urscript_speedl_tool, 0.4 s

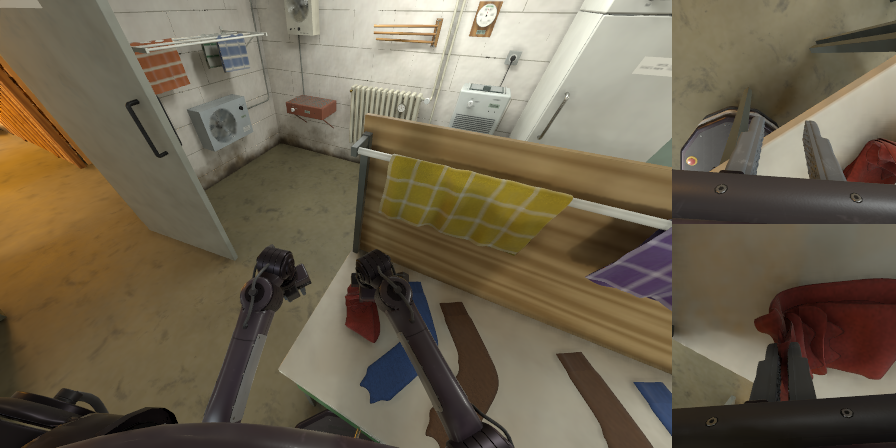R 88 642 357, 0 96 27, 0 27 -96, 6. L -120 627 330, 8 99 15, 89 -14 43, 34. Base. Head 9 45. Camera 1524, 0 70 71, 100 0 0

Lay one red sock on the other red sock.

speedl(in_tool([-0.003, 0.072, -0.007, 0.23, 0.02, 0.05]), a=5) # right
rq_move(244) # right
speedl(in_tool([0.035, 0.004, 0.004, -0.01, 0.01, 0.26]), a=5) # left
rq_move(175) # left
set_base([0.000, 0.000, 0.000])
set_head([0.00, 0.00])
